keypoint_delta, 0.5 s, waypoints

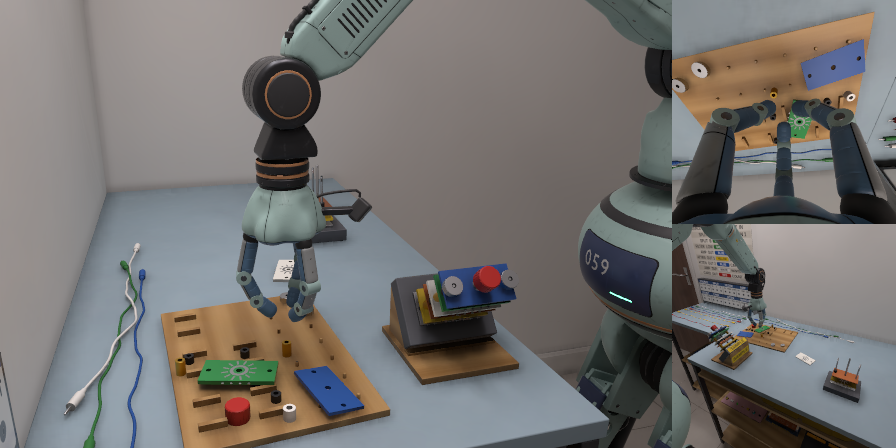R -59 315 643, 0 100 0, -36 0 -93, 22, tips 0 -19 147, 16 10 146, -17 9 147. Base. Camera 405, 0 32 95, 100 0 0

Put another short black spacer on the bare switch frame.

R494534426499501496504501503t500499500i500500500m500500500 B500500500
